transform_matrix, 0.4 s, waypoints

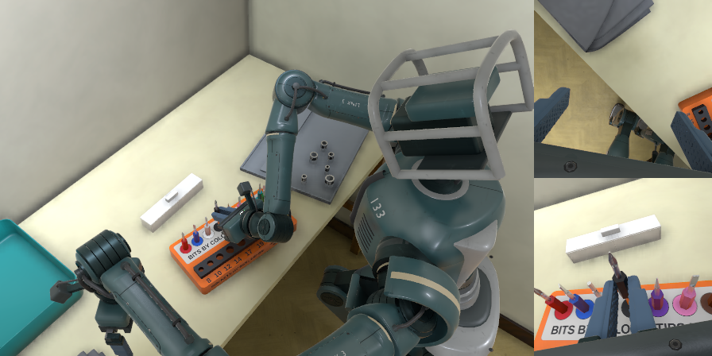R 477 -14 99, 78 -35 -52, -41 -91 0, 13. L 490 352 251, 0 0 -100, 26 -97 0, 110. Base. Camera 161 638 1060, 19 -63 -76, -96 -29 1
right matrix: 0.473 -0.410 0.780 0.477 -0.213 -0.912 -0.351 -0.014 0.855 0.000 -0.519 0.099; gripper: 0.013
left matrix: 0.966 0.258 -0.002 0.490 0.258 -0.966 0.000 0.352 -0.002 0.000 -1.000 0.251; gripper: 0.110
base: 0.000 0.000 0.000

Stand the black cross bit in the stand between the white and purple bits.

right matrix: 0.464 -0.412 0.785 0.477 -0.205 -0.911 -0.357 -0.014 0.862 0.005 -0.507 0.095; gripper: 0.001
left matrix: 0.966 0.258 -0.002 0.490 0.258 -0.966 -0.001 0.351 -0.002 0.000 -1.000 0.251
